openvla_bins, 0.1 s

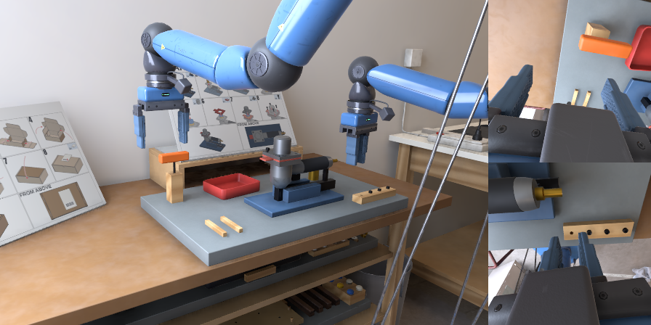R 290 -9 1106, -2 96 27, 76 -16 63, 24. L -189 -53 990, -2 96 27, 84 -13 53, 94. Base. Camera 419, 2 -96 -27

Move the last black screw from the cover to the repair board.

114 116 125 128 120 126 66 128 128 128 128 128 128 255 128 128 128
